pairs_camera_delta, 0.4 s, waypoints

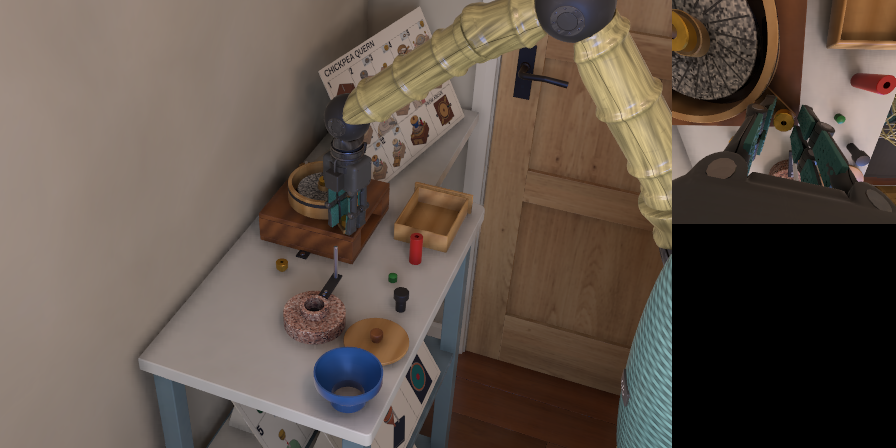R 22 -13 1775, 0 79 61, 78 38 -50, 31. Camera 1158, 0 -80 -60

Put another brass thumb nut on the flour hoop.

position x=-2 y=-29 z=-24 rotation rx=+0.0 ry=-1.3 rz=-1.2
